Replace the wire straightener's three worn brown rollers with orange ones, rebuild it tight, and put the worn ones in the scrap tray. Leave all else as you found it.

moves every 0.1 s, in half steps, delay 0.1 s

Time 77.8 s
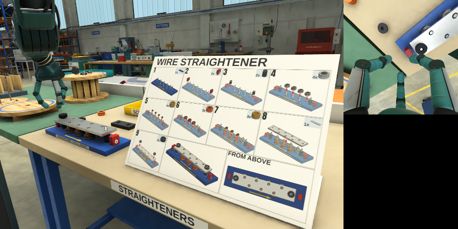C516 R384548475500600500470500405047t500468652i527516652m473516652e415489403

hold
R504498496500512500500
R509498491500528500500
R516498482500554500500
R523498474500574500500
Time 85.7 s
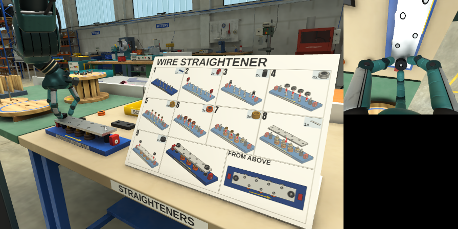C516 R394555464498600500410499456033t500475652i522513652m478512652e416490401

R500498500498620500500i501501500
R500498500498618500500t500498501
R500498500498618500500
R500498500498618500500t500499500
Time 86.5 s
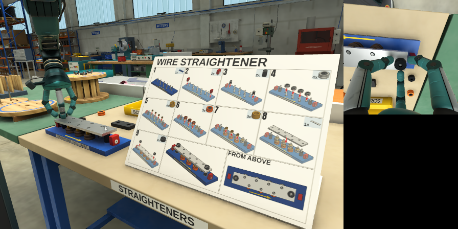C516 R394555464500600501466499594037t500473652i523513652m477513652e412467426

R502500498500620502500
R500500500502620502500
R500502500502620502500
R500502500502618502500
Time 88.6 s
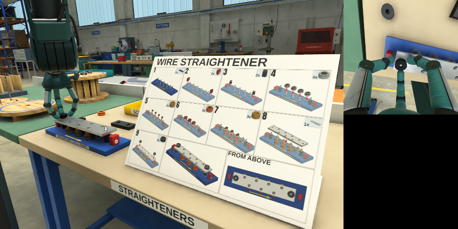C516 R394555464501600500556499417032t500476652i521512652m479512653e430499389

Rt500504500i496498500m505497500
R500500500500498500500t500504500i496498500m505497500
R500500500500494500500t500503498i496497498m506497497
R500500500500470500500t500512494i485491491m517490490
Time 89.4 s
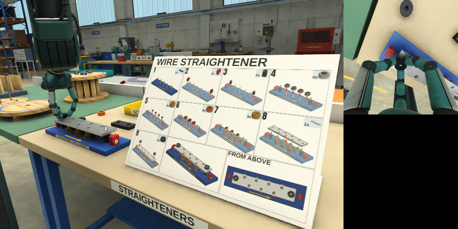C516 R394555463502600499588498452023t500480652i517510652m483510652e431498392

R500498502500380502500t500521489i475485483m526485482
R500498502500380500500i473484482m527484481
R500498502498380500500t500521489
R500498502498380500500
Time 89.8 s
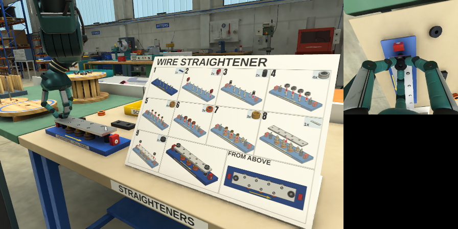C516 R394555463501600501594499533022t500480651i517510651m483510652e430492404

R500498502498382500500
R500498502500382500500
R500498502500380500500
R500498500500380498500
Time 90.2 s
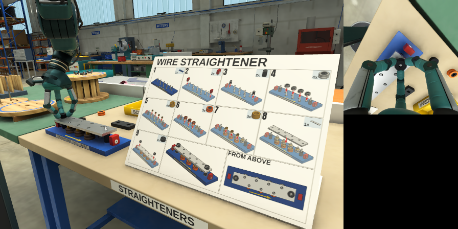C516 R394555463500600501539499592022t500480651i517510651m483510652e423481418

R500498500500380498500
R500498500500380498500
R500498500500380498500
R500498500502378498500
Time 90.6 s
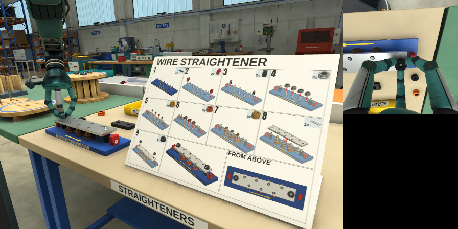C516 R394555463498600501458499591022t500480651i517510651m483510652e414469425

R500498500502378498500
R500498500502380498500
R500498500502380498500
R500498500502380498500
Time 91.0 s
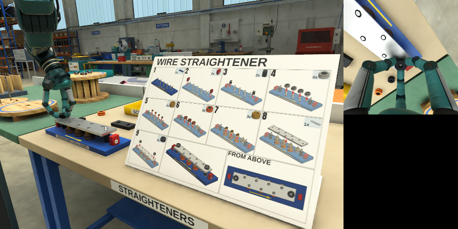C516 R394555463498600499404498529022t500480651i517510651m483510652e411477416

R500498500504380498500
R500498500504380498500
R500498500504380500500
R500498500502380500500
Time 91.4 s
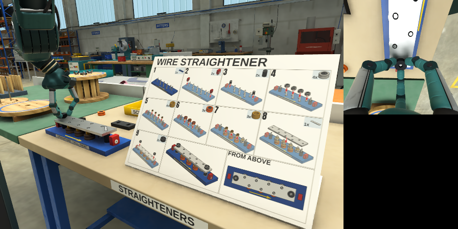C516 R394555463499600498414498448022t500480651i517510651m483510652e415489402

R500498500502380500500
R500498498504380500500
R502498498504382502500
R502498500504398502500
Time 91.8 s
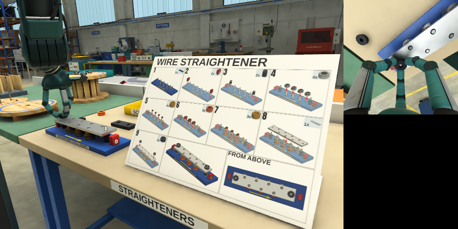C516 R394555463500600498481498402022t500480651i517510651m483510652e424497392

R502498500502418502500
R500498500502452500500
R500498500502480500500
hold
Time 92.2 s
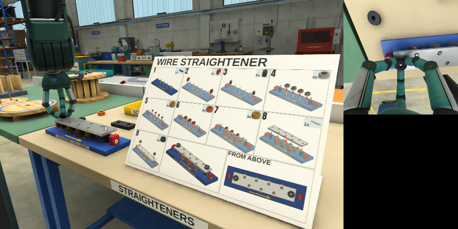C516 R394555463501600499529498404022t500480651i517510651m483510652e429499389

Rt500515493i480488488m521488488
Rt500511495i486491492m515491492
Rt500504499i495497498m505497498
R500498500500506500500t500499500i500500501m500500499
R500500500500530500500i501500500m499500500
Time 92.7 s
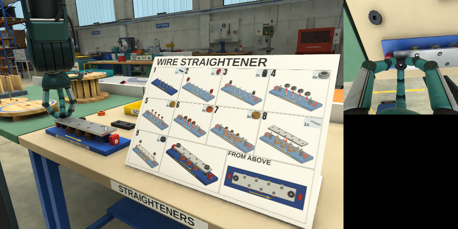C516 R394555463501600499530499405024t500480652i518510652m483510652e429499388

R500500500500560500500t500498499i501501499m499500499
R500500500500590500500t500498499i501501499m499501499
R500500500500608500500t500497500i503502500m497501500
R500500502500618500500t500497500
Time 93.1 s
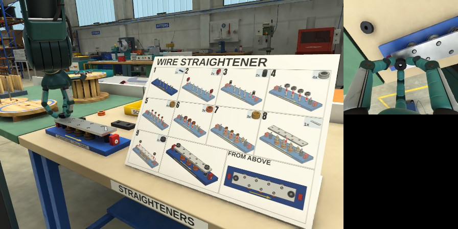C516 R394555463500600499493499400029t500477651i519511652m480511652e426498390

R498498502500620500500t500499500i502501500m497501500
R498498502500620498500t500499500i502501500
R500500500500618498500t500499501m498501500
R500500500500618500500
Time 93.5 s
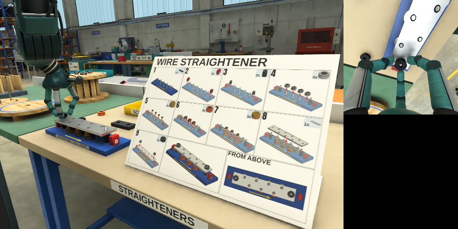C516 R394555463499600499421499438034t500474651i522513652m478513652e418492398

R500500500498620500500t500499501
R500498502498620500500
R500498502498618500500
R500498500498618500500
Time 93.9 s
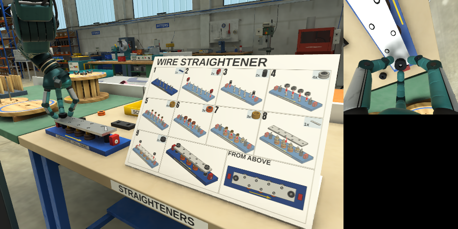C516 R394555463499600501402499518037t500473653i523513652m477513652e411481412

R502498500500620500500
R502498500500620500500
R502500500500620502500
R500498500500620502500
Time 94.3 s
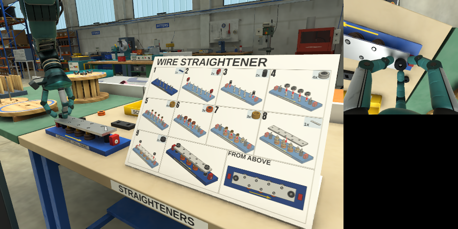C516 R394555463500600501447499585037t500473653i523513652m477513652e411468425

R502500498500620502500
R502500500500618502500
R502502500500618502500
R500502500502620502500
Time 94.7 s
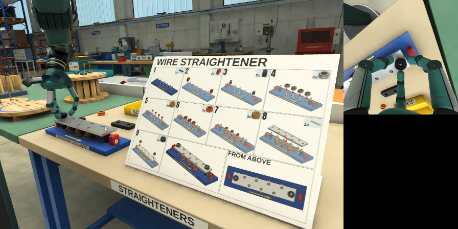C516 R394554463501600501528499596037t500473653i523513652m477513652e420477421

R500502498502620500500
R500500498502620500500
R500500500502620502500
R500500498502620502500
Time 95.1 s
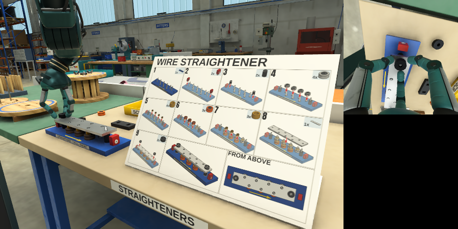C516 R394555464502600500590498544037t500473653i523513652m477513652e428489408

R500500498502618500500
R500500498500618500500
R500500500502616500500
R500500500502602500500
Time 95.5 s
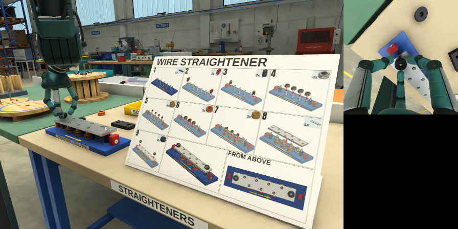C516 R394555463501600499593498462037t500473653i523513652m477513652e431497395

R498500500502582500500
R500500500502548500500
hold
R500502500500502498500
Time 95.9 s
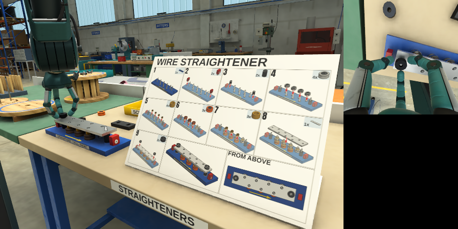C516 R394554463500600499557500418037t500473653i523513652m477513652e431499389

hold
hold
hold
hold
hold
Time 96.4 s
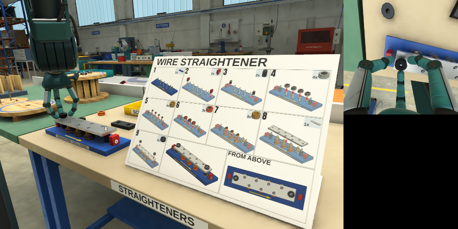C516 R394555463501600499556499417037t500473653i523513652m477513652e430499389

R500500498
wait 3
Rt500505500i497498501m504498501
hold
Rt500505500i496498500m504498500
R502500500500498500500t500505500i495497500m505497500
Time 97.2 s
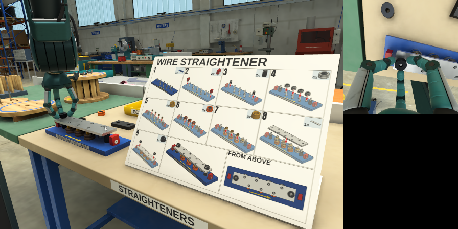C516 R394555463501600499556499417030t500477653i521512653m480512653e430499389

Rt500501500i495497500m505497500
R500500500500494500500t500502499i499499499m501499499
R500500500500470500500t500510496i489493494m512493494
R500500500500440500500t500519491i479488487m521488487
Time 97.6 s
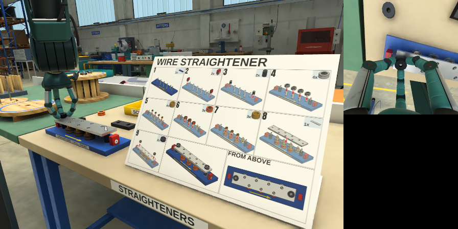C516 R394555463501600499559499420027t500478653i519511653m482511653e431499389

R502500500500410500500
R502498500498392500500t500518491i479487487m521488487
R502498500500384500500t500520490i476486485m523486485
R502498500500380502500t500522488i474485483m526485483
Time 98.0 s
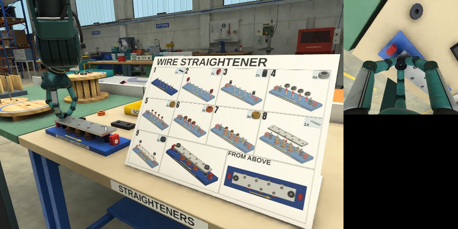C516 R394555463502600500596498471023t500480652i518510652m483510652e431497394

R502498500500380500500t500523487i473484481m527484481
R500498500498380500500
R500498500498382500500i473484482
R500498502498382500500
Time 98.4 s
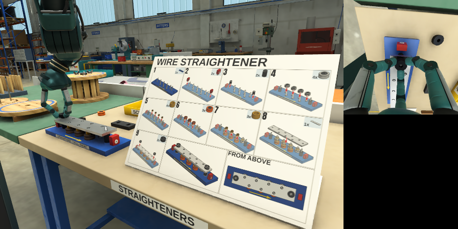C516 R394555463501600501585499552023t500481652i518510652m483510652e429490407

R500496502500380500500
R500496500500380500500
R500498500500380498500
R500498502500380498500
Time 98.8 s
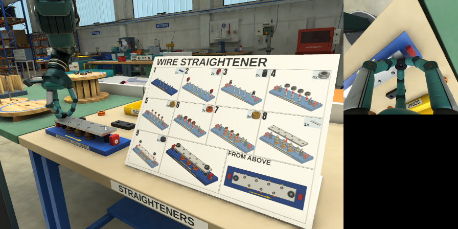C516 R394555463499600501518499598022t500481652i518510652m483510652e421478420

R500496500500380498500
R498496500500382500500
R498498500500380500500
R498498500500380500500
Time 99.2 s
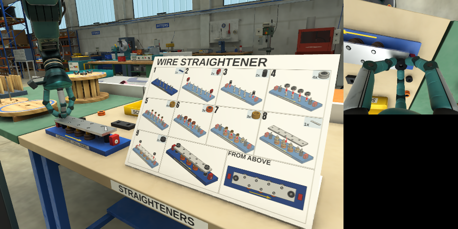C516 R394555463499600500439499580022t500481652i517510652m483510652e412469424

R498498500502380498500
R498498500502382500500
R498498498502380500500
R498498498502380500500
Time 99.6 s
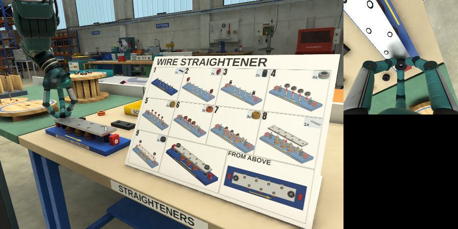C516 R394555463499600499400499508022t500481652i517510652m483510652e411480413

R498498498502380500500
R500498498502380502500
R500498498502378502500
R500498496504378502500
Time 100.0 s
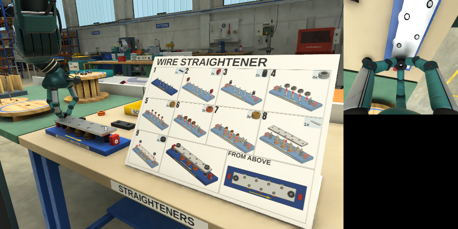C516 R394555464499600498427498431022t500481652i517510652m483510652e417492399

R500498496504380502500
R500498496502384502500
R500498498502398502500
R500498498502418502500
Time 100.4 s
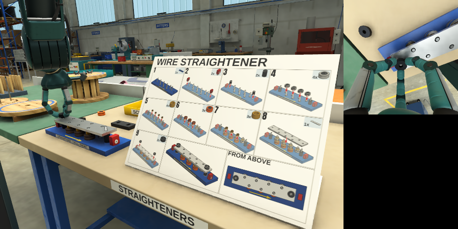C516 R394555463501600498501498400022t500481652i517510652m483510652e426498390

R500498498502452502500
hold
hold
hold
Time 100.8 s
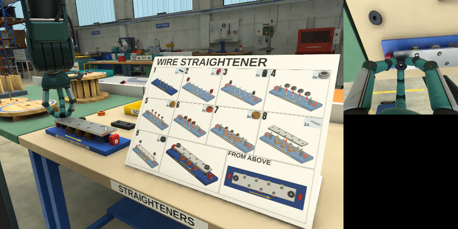C516 R394555463501600499530499404022t500481652i517510652m483510652e429499389

Rt500511495i485491492m515491492
R502498498500506502500t500499500i499500500m501500500
R502498498500530502500i501500500m499500500
R500498498500560500500t500499500i501501500m499500500
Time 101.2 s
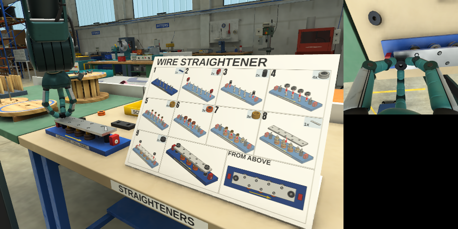C516 R394554463500600499526499404025t500479652i518511652m482511653e429499388

R500500498500588500500t500499499i502501499m499500499
R500500500500608500500t500499499m498501499
R500500500500618500500t500496499i504502500m495503499
R498498502500620498500t500495500m495503500
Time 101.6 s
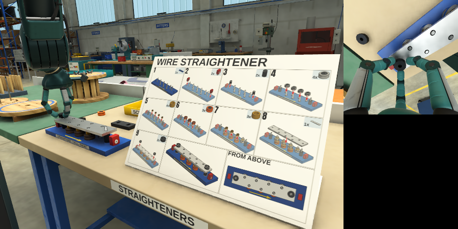C516 R394554463499600499463498407030t500477652i520512651m480512652e425498391

R498498502500618498500t500497501m497502501
R498498502500620498500
R498500502500620500500
R500500502500620500500
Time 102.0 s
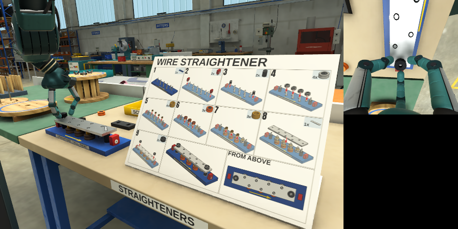C516 R394554463499600500406499466038t500473652i523513652m476514653e416490401

R500498500498618500500
R500498500498618500500
R500498500498618500500
R502498500500620500500
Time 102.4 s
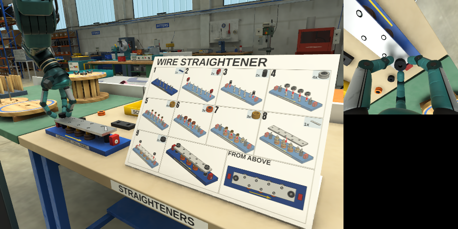C516 R394555463499600501411499546038t500473652i523513652m476514653e410478415

R502498500500620502500
R502500500500620502500i501500501
R500500502500618502500
R500500502500620502500
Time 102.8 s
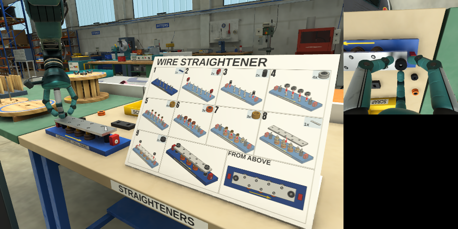C516 R394554463501600501476499597038t500473652i524514652m476514653e413470424

R500500500500620502500
R502500500502620502500
R502500500502618500500
R502502498500620502500
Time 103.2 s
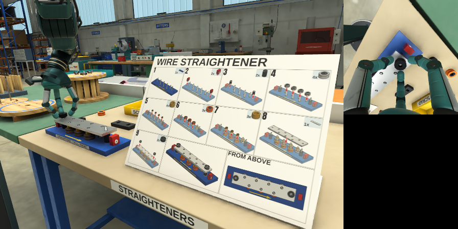C516 R394554463501600501556499583038t500473652i524514653m476514653e423480418

R500500498500618502500
R500500498502620500500
R500500500502620500500
R500502498502620500500
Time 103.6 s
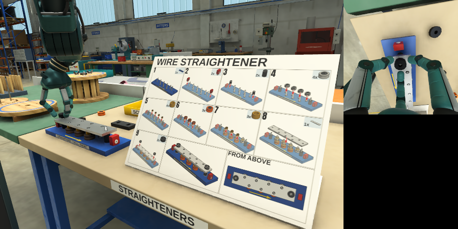C516 R394554463502600500599498514038t500473652i524514653m476514653e429492405

R500502498502620500500
R500500498502616500500
R498500500502602500500
R498500502502580500500
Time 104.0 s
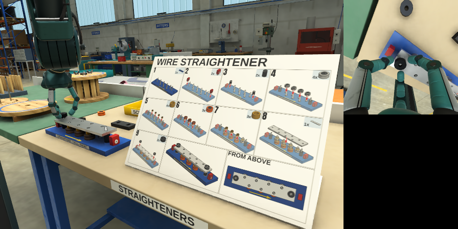C516 R394554463500600499577499437038t500473652i524514653m476514653e431498392

R500500502502546500500
R500500500
R500500498500504498500
hold
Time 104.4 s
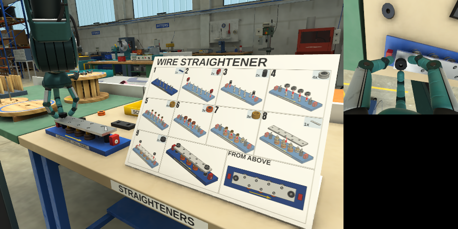C516 R394554463500600500556500417038t500473652i524514653m476514653e431499389

hold
Rt500503500i497498500m503498500
R500502500500498500500t500505500i495497500m505497500
Rt500505500i495497500
Rt500505500i495497500m505497500
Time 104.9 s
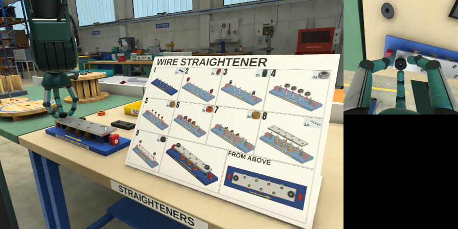C516 R394554463501600499556499417033t500475652i522512653m478513653e430499389

Rt500505500i495497500m505497500
R500500500500494500500t500500499i499499500m505497500
R500500500500468500500t500508496i488493494m511494494
R500500500498440500500t500517491i478487486m521488487
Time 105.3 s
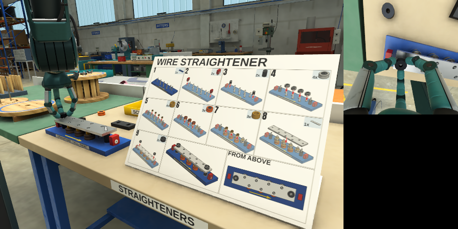C516 R394554463501600499558499418026t500478653i519511654m482511654e431499389

R500500500498412500500t500524488i470483479m528484480
R500500500500392500500
R500498500500382502500
R500498500500380502500
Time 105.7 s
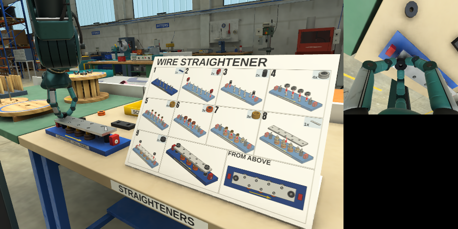C516 R394555463502600499592498461022t500480652i517510652m484509652e431497394

R500498500500382500500
R500498500500380500500
R500498502498380500500
R500498502498380500500
